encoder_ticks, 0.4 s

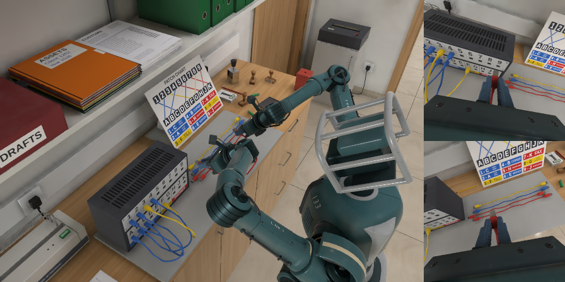R joints 136 55 -120 127 -107 77 86, 473 -247 247, 64 -17 -74, -25 -97 0, 14. L joints 125 10 -110 104 -111 69 97, 523 -27 250, 76 -6 -64, -7 -100 1, 14. Torso joints 403. Base. Camera 109 775 1150, 32 -68 -66, -90 -43 0
3595,2672,683,3494,835,2928,3027,14,3469,2166,794,3230,781,2834,3157,14,403,0,0,2048

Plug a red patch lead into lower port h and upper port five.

3595,2675,683,3495,834,2927,3025,0,3469,2163,794,3228,782,2835,3156,0,403,-10,31,2058
